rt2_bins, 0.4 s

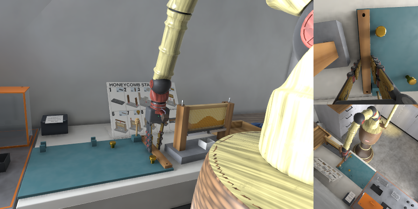R 594 -237 885, 7 -2 -100, 37 93 0, 31. Base. Camera 23 361 1272, 67 -70 -24, -71 -70 7

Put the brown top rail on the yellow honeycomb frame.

0 129 127 167 128 128 122 254 128 128 128
